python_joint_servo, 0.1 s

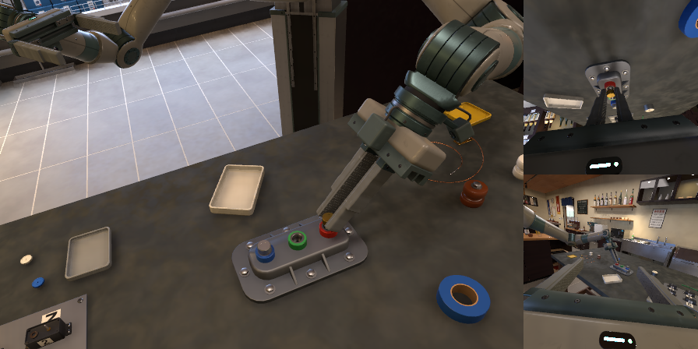R joints 40 26 -9 90 -68 83 -52, 647 -134 245, 4 100 -7, 100 -4 -3, 128. L joints 44 48 -26 83 -105 76 150, 741 390 61, 45 -43 -78, 69 73 0, 19. Torso joints 703. Camera 1088 509 465, -63 -42 -65, -47 88 -11
right.servo_j([0.700, 0.456, -0.154, 1.567, -1.191, 1.442, -0.907])
right.gripper.move(0.128)
left.servo_j([0.766, 0.831, -0.456, 1.457, -1.831, 1.321, 2.623])
left.gripper.move(0.019)
torso.move(0.703)

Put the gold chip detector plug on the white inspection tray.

right.servo_j([0.700, 0.457, -0.154, 1.569, -1.191, 1.442, -0.906])
left.servo_j([0.775, 0.834, -0.456, 1.461, -1.829, 1.332, 2.630])
left.gripper.move(0.000)
